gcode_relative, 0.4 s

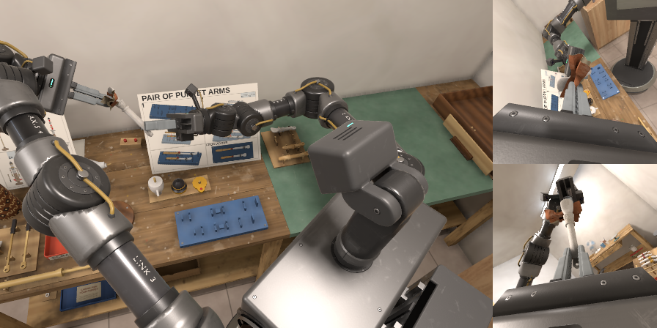R 574 26 457, 27 90 34, 82 -3 -58, 14. L 633 80 532, -43 -69 -58, -38 72 -58, 2. Base. Camera 49 292 1047, 38 -47 -80, -73 -68 5

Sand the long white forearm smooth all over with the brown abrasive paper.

T1 G91 G1 X0.0 Y-0.5 Z-0.2 A0.0 B0.0 C0.0 S0.0
T2 G91 G1 X2.3 Y-0.8 Z-0.9 A0.0 B0.0 C0.0 S0.0
